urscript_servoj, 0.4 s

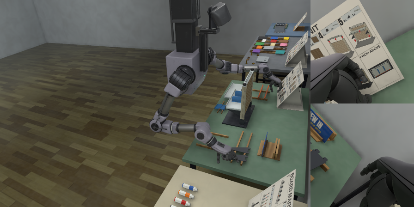R joints -31 8 132 -1 -48 -1, 351 -303 85, 26 -12 -96, 96 12 25, 64, tips 15 -7 124, 25 100 126, 5 43 74, -11 40 66, -27 37 59. L joints 12 53 68 64 -51 -11, 494 658 96, 5 -8 -100, -99 -17 -3, 26, tips 15 -26 124, 22 -67 125, 5 -67 126, -11 -40 66, -27 -38 60. Torso joints 432. Base. Camera 589 -1370 1095, -47 74 -49, 87 49 -10
servoj([-0.5493, 0.1376, 2.3001, -0.0120, -0.8433, -0.0187]) # right
rq_move(86) # right
set_thumb([0.015, -0.007, 0.124]) # right
set_index([0.025, 0.100, 0.126]) # right
set_middle([0.005, 0.043, 0.074]) # right
set_ring([-0.011, 0.040, 0.066]) # right
set_little([-0.027, 0.037, 0.059]) # right
servoj([0.2080, 0.9282, 1.1834, 1.1089, -0.8841, -0.1885]) # left
rq_move(186) # left
set_thumb([0.015, -0.026, 0.124]) # left
set_index([0.022, -0.067, 0.125]) # left
set_middle([0.005, -0.067, 0.126]) # left
set_ring([-0.011, -0.040, 0.066]) # left
set_little([-0.027, -0.038, 0.060]) # left
set_torso([0.432])
set_base([0.000, 0.000, 0.0000])

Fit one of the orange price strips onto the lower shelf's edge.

set_ring([-0.011, 0.041, 0.066]) # right
servoj([0.2071, 0.9871, 1.0397, 1.2894, -0.8922, -0.4885]) # left
set_ring([-0.012, -0.041, 0.065]) # left
set_little([-0.027, -0.037, 0.059]) # left
